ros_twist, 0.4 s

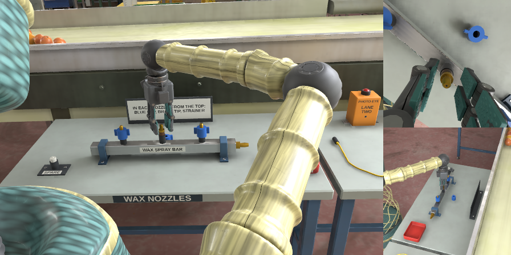R 790 41 118, -1 1 -100, 58 -81 -2, 36. Camera -160 -287 623, 86 21 -46, 21 -98 -5

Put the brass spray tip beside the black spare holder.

twist: {linear: {x: -0.001, y: -0.001, z: -0.006}, angular: {x: 0.00, y: 0.00, z: 0.00}}
gripper: {position: 0.000}
